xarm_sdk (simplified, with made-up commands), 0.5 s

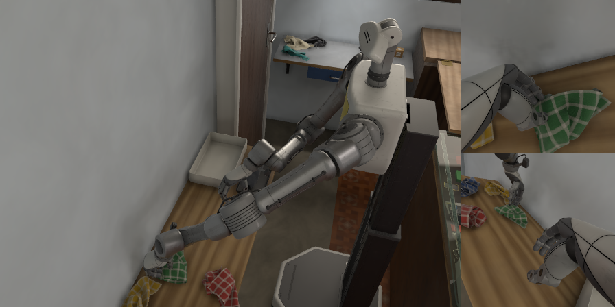R 478 137 141, -1 19 -98, 86 50 9, 40, tips 14 23 134, 25 78 135, 7 79 136, -11 79 131. L 649 457 48, -24 -27 -93, -91 -26 31, 25, tips 15 -30 134, 25 -71 136, 6 -72 135, -12 -72 131. Base. Camera 178 1222 1371, 21 -72 -66, -96 -29 1
right.set_servo_cartesian([477.9, 136.6, 141.0, 174.8, -9.9, 121.2])
right.set_gripper_position(325)
right.move_thumb(14.0, 22.7, 134.5)
right.move_index(24.7, 78.5, 135.2)
right.move_middle(6.8, 78.8, 135.8)
right.move_ring(-11.0, 79.4, 130.9)
left.set_servo_cartesian([648.8, 456.7, 47.5, 161.5, -10.6, -70.5])
left.set_gripper_position(207)
left.move_thumb(15.2, -30.2, 134.3)
left.move_index(24.8, -71.4, 135.6)
left.move_middle(6.5, -71.8, 135.4)
left.move_ring(-11.5, -72.3, 131.1)
base.move(0.0, 0.0, 0.0)

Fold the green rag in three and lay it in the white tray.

right.set_servo_cartesian([478.1, 136.4, 140.9, 174.9, -9.9, 121.2])
right.move_thumb(13.6, 22.8, 134.5)
right.move_index(24.5, 78.3, 135.9)
right.move_ring(-11.0, 79.9, 130.9)
left.set_servo_cartesian([648.9, 456.7, 41.9, 161.6, -10.5, -70.5])
left.set_gripper_position(206)
left.move_thumb(15.1, -29.9, 134.3)
left.move_index(24.7, -71.4, 135.7)
left.move_middle(6.5, -71.7, 135.5)
